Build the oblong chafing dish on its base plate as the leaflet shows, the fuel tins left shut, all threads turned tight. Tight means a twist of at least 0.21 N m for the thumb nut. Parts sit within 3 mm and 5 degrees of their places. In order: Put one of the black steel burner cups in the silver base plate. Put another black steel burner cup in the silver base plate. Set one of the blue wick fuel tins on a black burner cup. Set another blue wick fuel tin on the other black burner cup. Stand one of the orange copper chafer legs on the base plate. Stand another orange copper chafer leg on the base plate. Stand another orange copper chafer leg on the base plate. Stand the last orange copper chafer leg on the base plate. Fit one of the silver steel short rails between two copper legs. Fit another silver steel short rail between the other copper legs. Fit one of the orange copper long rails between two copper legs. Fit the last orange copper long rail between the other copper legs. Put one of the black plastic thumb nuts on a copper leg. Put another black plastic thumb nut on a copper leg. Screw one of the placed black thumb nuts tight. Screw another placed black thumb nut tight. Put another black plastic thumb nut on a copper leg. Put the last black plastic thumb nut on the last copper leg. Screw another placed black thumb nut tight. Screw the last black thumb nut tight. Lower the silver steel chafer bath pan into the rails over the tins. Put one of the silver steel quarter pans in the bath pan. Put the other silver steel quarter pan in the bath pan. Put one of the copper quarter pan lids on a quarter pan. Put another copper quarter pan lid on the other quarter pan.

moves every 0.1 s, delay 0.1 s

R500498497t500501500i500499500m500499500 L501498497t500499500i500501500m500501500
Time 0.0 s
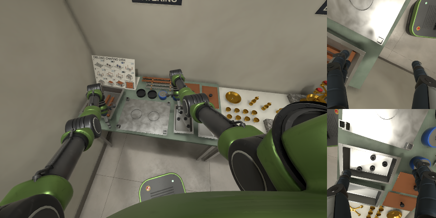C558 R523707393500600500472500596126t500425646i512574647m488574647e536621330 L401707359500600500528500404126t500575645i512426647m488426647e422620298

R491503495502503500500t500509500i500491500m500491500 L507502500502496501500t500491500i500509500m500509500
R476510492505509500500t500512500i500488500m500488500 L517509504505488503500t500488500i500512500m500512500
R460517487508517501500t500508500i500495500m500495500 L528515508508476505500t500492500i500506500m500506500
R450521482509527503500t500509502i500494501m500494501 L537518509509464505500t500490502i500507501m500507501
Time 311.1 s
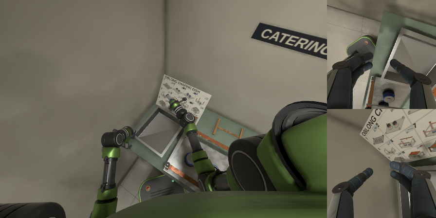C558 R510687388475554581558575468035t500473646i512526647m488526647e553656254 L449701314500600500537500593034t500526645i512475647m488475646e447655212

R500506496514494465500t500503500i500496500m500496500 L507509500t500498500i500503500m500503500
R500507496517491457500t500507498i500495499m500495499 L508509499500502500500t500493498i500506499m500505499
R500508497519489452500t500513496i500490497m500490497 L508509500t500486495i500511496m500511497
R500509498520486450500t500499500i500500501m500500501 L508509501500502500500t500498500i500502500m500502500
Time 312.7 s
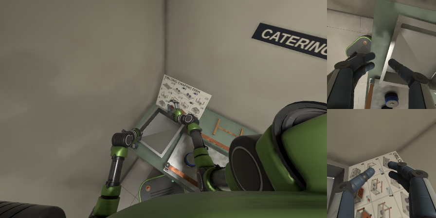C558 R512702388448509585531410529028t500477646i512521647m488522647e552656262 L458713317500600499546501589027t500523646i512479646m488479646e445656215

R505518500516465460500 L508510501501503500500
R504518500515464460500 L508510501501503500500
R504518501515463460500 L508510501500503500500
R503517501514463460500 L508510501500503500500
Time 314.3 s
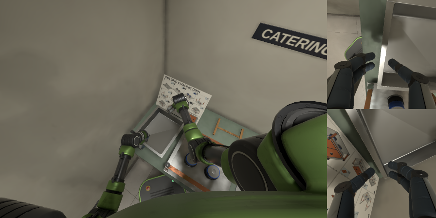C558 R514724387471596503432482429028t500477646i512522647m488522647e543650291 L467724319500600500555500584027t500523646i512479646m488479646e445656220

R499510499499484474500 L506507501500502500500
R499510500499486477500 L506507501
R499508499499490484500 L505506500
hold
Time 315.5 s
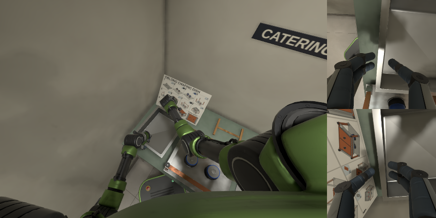C558 R515730387500600500444500417028t500477646i512522647m488522647e537647297 L469730319500600499556500583027t500523646i512479646m488479646e445656222

R500519498 L501520498
R500515499 L500516499
R500510498 L500510499
L500505499
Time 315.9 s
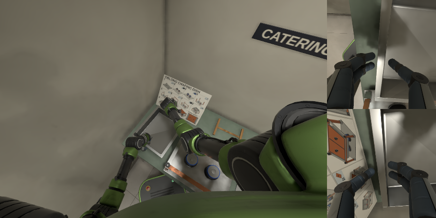C558 R515737387500600500444500417028t500477646i512522647m488522647e535646299 L469736319500600500556500583027t500523646i512479646m488479646e445656223

hold
hold
hold
Rt500505500i500496500m500496500 Lt500495500i500503500m500503500
Rt500511500i500489500m500489500 Lt500489500i500510500m500510500
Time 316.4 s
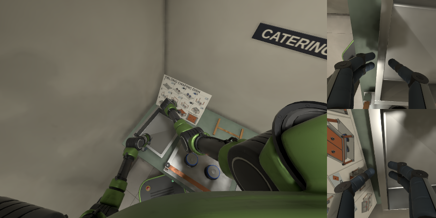C558 R515738387500600500444500417028t500477646i512521647m488522647e535646300 L469737319500600500556500583027t500523646i512479646m488479646e445656223

Rt500508497i500494498m500494498 Lt500492498i500505499m500505499
Rt500503500i500498500m500498500 Lt500497500i500502500m500502500
Rt500503499i500498499m500499499 Lt500497499i500501500m500501500
Rt500514495i500489497m500490497 Lt500486495i500511497m500511497
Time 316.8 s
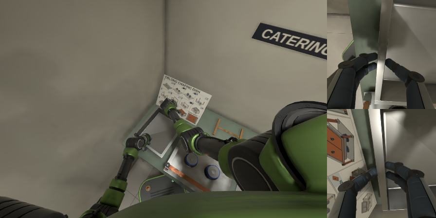C558 R515738387500600500444500417015t500484645i512516646m488516646e535646299 L469737319500600500556500583015t500516645i512483646m488483646e445656223

R500499499t500525487i500480492m500480492 Lt500475487i500520492m500520492
Rt500530482i500475488m500476489 Lt500470482i500524489m500524489
R500495500t500528484i500477489m500478490 L500496499t500473484i500522490m500522490
R501482500t500526485i500478490 L500483498t500477487
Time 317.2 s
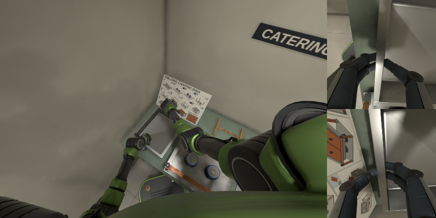C558 R515738386499600499444499417009t500487644i512513646m488513645e535646299 L470737319500600501556499583005t500509642i512487646m488487646e445656222

R501465501501500499500m500479491 L499468498t500480490
R500450502t500525486 L498453498
R499441502 L497443498
R497435502 L495437498
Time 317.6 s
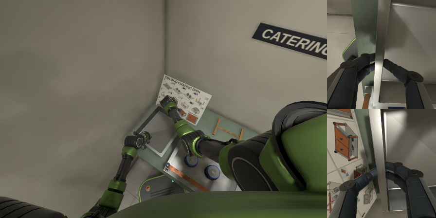C558 R515726386499600499444499417009t500487644i512513646m488513645e537648295 L469725319501600501556499583004t500509642i512488646m488488646e445656220

R496431503 L494433499
R495429502 L494431498t500481491m500519491
R496429500 L494431497
R499434496 L497436493
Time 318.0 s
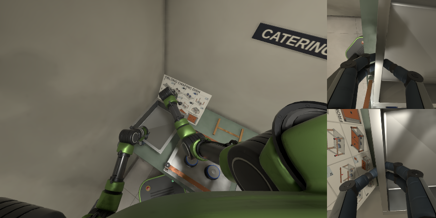C558 R513705387500600499444499417009t500487644i512513646m488513645e538649293 L468704320501600501556498583005t500509642i512488646m488488646e445656219

R504441493501501499500 L499443492499501501500
R511451487501505499500i500479490m500480491 L498453493499505501500t500482492i500519491
R518460482501510499500t500524486 L495462496499509501500
R524468478501514499500 L492470500499513501500
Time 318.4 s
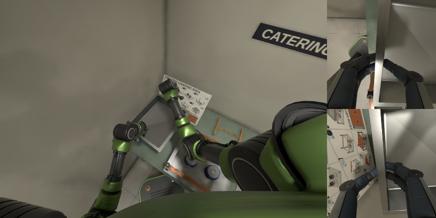C558 R515689384500600499440499420009t500487644i512513645m488513645e538650292 L467688318501600502560498580005t500510642i512488646m488488646e445656221

R527474475501516499500t500525486 L491476503499516501500
R528479473501517499500 L491480505499518501500
R529483471501518499500 L492483507499518501500t500483492i500518491m500518491
R529486470501518499500 L493486508499518501500t500483493
